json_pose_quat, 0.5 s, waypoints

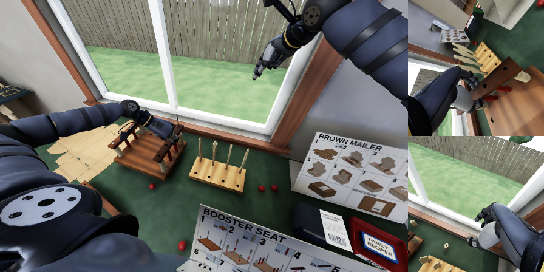R 646 73 491, -1 38 -92, 99 11 3, 25, tips 15 19 124, 15 74 125, 6 43 74, -10 40 66, -22 39 60. L 467 372 186, 32 2 -95, -8 100 -1, 32, tips 15 -23 124, 24 -70 125, 6 -70 125, -10 -43 56, -22 -42 51. Base. Head 24 46. Camera 124 34 680, 64 29 -71, 41 -91 0
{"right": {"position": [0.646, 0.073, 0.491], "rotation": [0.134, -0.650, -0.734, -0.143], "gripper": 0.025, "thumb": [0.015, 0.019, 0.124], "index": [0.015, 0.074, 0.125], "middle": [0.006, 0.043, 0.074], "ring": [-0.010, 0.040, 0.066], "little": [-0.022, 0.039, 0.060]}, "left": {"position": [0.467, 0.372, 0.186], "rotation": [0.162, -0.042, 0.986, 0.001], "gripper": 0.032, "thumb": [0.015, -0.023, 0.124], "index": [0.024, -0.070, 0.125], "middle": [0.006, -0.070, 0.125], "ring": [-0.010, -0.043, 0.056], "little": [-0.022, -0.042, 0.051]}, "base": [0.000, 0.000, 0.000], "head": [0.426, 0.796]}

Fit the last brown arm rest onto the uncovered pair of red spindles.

{"right": {"index": [0.015, 0.075, 0.125], "middle": [0.006, 0.044, 0.073], "little": [-0.021, 0.039, 0.059]}, "left": {"position": [0.467, 0.372, 0.172], "gripper": 0.016, "thumb": [0.015, -0.034, 0.122], "index": [0.023, -0.066, 0.124], "middle": [0.006, -0.064, 0.123], "little": [-0.021, -0.042, 0.052]}, "base": [0.000, 0.000, -0.001]}
